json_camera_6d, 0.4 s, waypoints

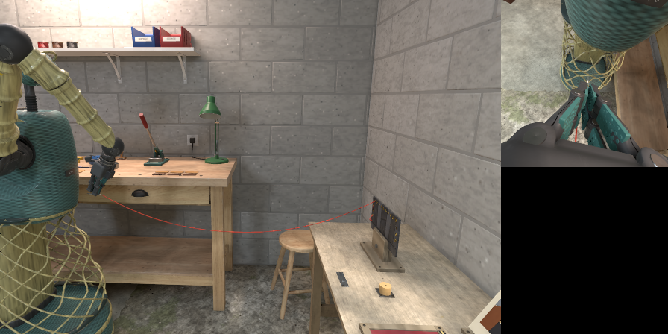R -686 99 1389, -50 80 33, 29 -21 94, 3. Base. Camera 1326, 0 -98 -22
{"arm": {"position": [-0.686, 0.099, 1.389], "rotation": [-0.815, -0.565, 0.128, 0.289, -0.205, 0.935], "gripper": 0.003}, "base": [0.000, 0.000, 0.000]}

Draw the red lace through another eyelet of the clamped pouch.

{"arm": {"position": [-0.685, 0.100, 1.389], "rotation": [-0.814, -0.566, 0.127, 0.288, -0.205, 0.935], "gripper": 0.000}, "base": [0.105, -0.007, -0.143]}
